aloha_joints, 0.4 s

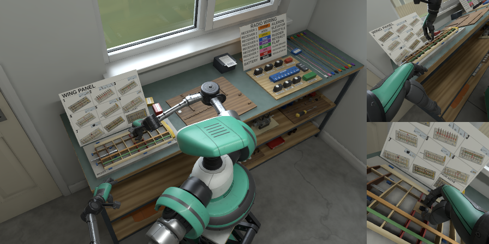R joints 99 43 -95 115 50 -82 102, 533 -99 920, 7 13 -99, 92 -39 1, 19, tips 15 30 125, 24 63 125, 6 64 125, -10 40 66, -22 39 59. L joints 53 85 -62 118 124 -36 -42, 423 205 872, -4 -35 -93, -62 74 -26, 96, tips 15 12 123, 21 -106 124, 4 -106 125, -13 -107 122, -28 -104 102. Torso joints 221. Base. Camera -158 571 2106, 35 -57 -75, -83 -56 4
[0.923, 1.491, -1.090, 2.064, 2.170, -0.623, -0.740, 1.00, 0.015, 0.012, 0.123, 0.021, -0.106, 0.124, 0.004, -0.106, 0.125, -0.013, -0.107, 0.122, -0.028, -0.104, 0.102, 1.736, 0.751, -1.666, 2.002, 0.868, -1.437, 1.774, 0.20, 0.015, 0.030, 0.125, 0.024, 0.063, 0.125, 0.006, 0.064, 0.125, -0.010, 0.040, 0.066, -0.022, 0.039, 0.059, 0.221, 0.000, 0.000, 0.000]

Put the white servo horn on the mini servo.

[0.923, 1.490, -1.090, 2.063, 2.170, -0.624, -0.740, 1.00, 0.015, 0.012, 0.123, 0.021, -0.106, 0.124, 0.004, -0.106, 0.125, -0.013, -0.107, 0.122, -0.028, -0.104, 0.102, 1.768, 0.755, -1.624, 2.004, 0.921, -1.473, 1.741, 0.20, 0.015, 0.030, 0.125, 0.024, 0.063, 0.125, 0.006, 0.064, 0.125, -0.010, 0.040, 0.066, -0.021, 0.039, 0.058, 0.221, 0.000, 0.000, 0.000]
